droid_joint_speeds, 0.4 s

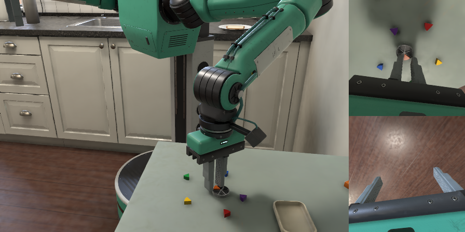R joints 100 10 -75 82 -82 107 -105, 576 37 302, 0 0 -100, 0 100 0, 110. L joints 49 103 -72 94 96 -67 -103, 361 720 22, 0 1 -100, 100 -7 0, 17. Torso joints 566. Camera 727 1115 418, -51 -75 -41, -83 56 -1

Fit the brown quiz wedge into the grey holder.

[0.00, 0.00, 0.00, 0.00, 0.00, 0.00, 0.00, 0.00, 0.01, 0.18, -0.01, 0.25, 0.02, 0.02, -0.20, 0.84, 0.000]
